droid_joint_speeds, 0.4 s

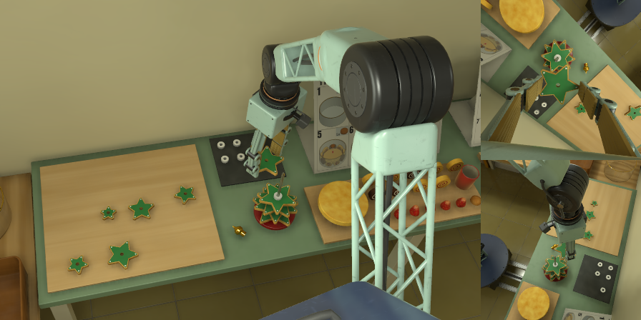R joints 0 29 107 1 43 -36, 748 2 231, 2 1 -100, -57 82 0, 82. Torso joints 148. Base. Camera -92 374 1424, 57 -21 -80, -24 -97 8

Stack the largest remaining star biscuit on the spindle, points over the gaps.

[0.12, -0.08, 0.17, 0.00, -0.09, -0.16, 0.55, 0.000, 0.000, 0.000, 0.000]
